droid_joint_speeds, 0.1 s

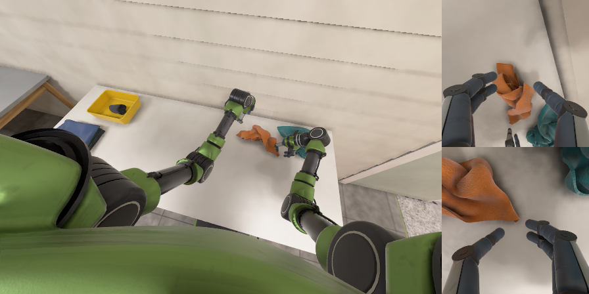R joints 14 16 85 47 -101 95, 563 -250 861, 1 10 -100, -16 -98 -10, 35, tips 0 -27 145, 12 25 147, -12 26 147. L joints -19 29 83 7 -65 165, 692 7 968, 15 0 -99, 84 -52 13, 60, tips 0 39 145, 12 -38 147, -12 -38 146. Torso joints 658. Base. Camera 98 14 1645, 47 11 -88, 22 -97 0

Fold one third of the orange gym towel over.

[0.00, 0.05, -0.25, -0.02, 0.14, -0.14, 0.79, 0.000, 0.000, 0.000, 0.000, -0.011, 0.004, 0.000, 0.000, 0.000, 0.00, 0.00, 0.01, 0.00, 0.00, 0.00, 0.52, 0.000, 0.000, 0.000, 0.000, 0.000, 0.000, 0.000, 0.000, 0.000, 0.000, 0.000, 0.000, 0.00]
